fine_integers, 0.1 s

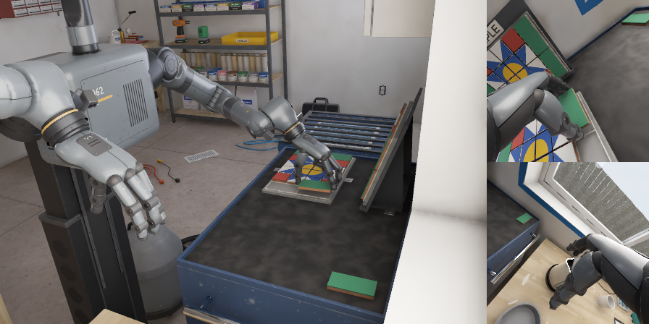R 418 -332 272, -1 0 -100, 100 0 -1, 96, tips 17 -13 122, 29 106 123, 6 107 125, -18 107 121. L 528 261 46, 6 -6 -100, -100 -1 -6, 87, tips 17 3 123, 28 -100 125, 6 -100 124, -14 -43 57. Base. Camera 844 -728 597, -43 80 -42, 89 45 -7
41840,-33223,27153,-22166,-22218,68,9600,1686,-1272,12193,2906,10598,12349,560,10701,12461,-1797,10680,12108,52835,26124,4630,22318,-22069,1283,8678,1700,328,12347,2846,-10019,12527,560,-9981,12435,-1353,-4263,5663,0,0,0

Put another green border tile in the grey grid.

41800,-33222,27165,-22170,-22220,65,9600,1682,-1266,12195,2905,10593,12350,560,10697,12462,-1797,10676,12109,52631,26129,4220,22257,-22001,1522,7202,1756,-664,12462,2845,-9607,12627,560,-9487,12460,-1343,-4267,5654,-2,5,-2
